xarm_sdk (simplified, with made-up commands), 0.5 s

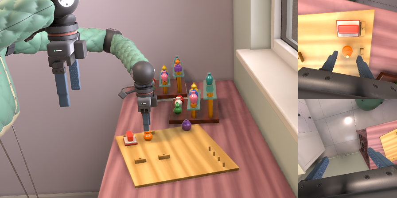R 523 -526 1180, 0 0 -100, 0 100 0, 110. L 640 128 834, 0 0 -100, 3 100 0, 54. Base. Camera 755 -1461 1463, -6 95 -31, 100 4 -7
right.set_servo_cartesian([523.4, -525.8, 1179.6, 179.9, -0.1, -180.0])
right.set_gripper_position(850)
left.set_servo_cartesian([640.3, 128.0, 833.6, 179.8, 0.1, 178.1])
left.set_gripper_position(414)
base.move(0.0, 0.0, 0.0)

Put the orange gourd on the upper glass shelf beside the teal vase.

right.set_servo_cartesian([523.8, -525.6, 1179.5, 179.9, -0.1, -180.0])
left.set_servo_cartesian([640.5, 128.1, 789.6, 179.8, 0.1, 178.1])
